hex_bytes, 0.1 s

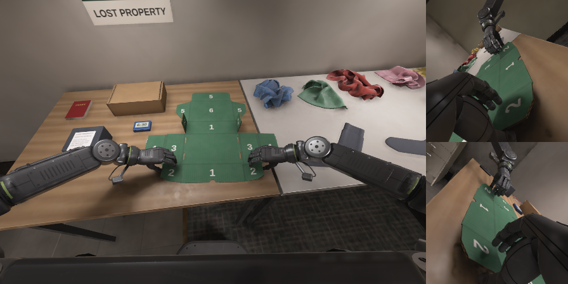R 167 533 284, -32 95 6, -93 -32 18, 40, tips 13 13 104, 18 66 105, 3 65 105, -10 66 102, -23 67 92. L -170 532 277, 32 95 7, -92 32 -21, 40, tips 13 -13 104, 18 -65 105, 3 -66 105, -10 -66 102, -23 -68 92. Base. Head -1 53. Camera 553, 0 80 60, 100 0 0

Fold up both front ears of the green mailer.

80080080080080080081480080080080080080080080080080080080080080080080080080080080080082E800800800800800800800800800800800800800800800800800800800800
